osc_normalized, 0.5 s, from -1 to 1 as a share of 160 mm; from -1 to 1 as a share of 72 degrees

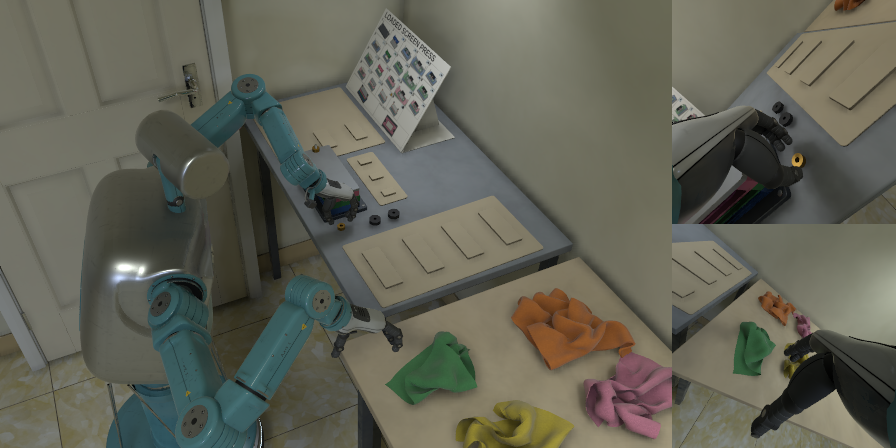R 474 -370 194, 0 0 -100, 100 0 0, 96, tips 15 -12 123, 21 106 124, 4 106 125. L 534 180 41, 0 1 -100, -98 -19 0, 35, tips 15 -22 124, 24 -72 125, 7 -72 125. Base. Camera 273 -1202 1318, 13 72 -68, 98 -20 -2

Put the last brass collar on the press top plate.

[0.000, 0.000, 0.000, 0.000, 0.000, 0.000, -1.00, 0.000, 0.000, 0.000, 0.000, 0.000, 0.000, 0.000, 0.000, 0.000, 0.008, 0.015, -0.123, -0.008, 0.005, -0.007, 0.26, 0.000, 0.000, 0.000, 0.000, 0.000, 0.000, 0.000, 0.000, 0.000, 0.000, 0.000, 0.000]
